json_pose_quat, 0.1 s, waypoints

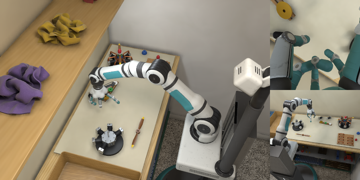R 708 -124 137, 4 -6 -100, 18 98 -5, 49, tips 0 -33 147, 112 -36 129, 19 26 147, -19 26 147, 20 7 93. Base. Camera 180 900 1487, 19 -65 -74, -96 -28 0
{"arm": {"position": [0.708, -0.124, 0.137], "rotation": [0.021, 0.087, 0.996, -0.026], "gripper": 0.049, "thumb": [0.000, -0.033, 0.147], "index": [0.112, -0.036, 0.129], "middle": [0.019, 0.026, 0.147], "ring": [-0.019, 0.026, 0.147], "little": [0.020, 0.007, 0.093]}, "base": [0.000, 0.000, 0.000]}

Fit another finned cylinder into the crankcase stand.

{"arm": {"position": [0.790, -0.193, 0.107], "rotation": [0.070, 0.340, 0.938, -0.017], "gripper": 0.050, "little": [0.019, 0.007, 0.093]}}
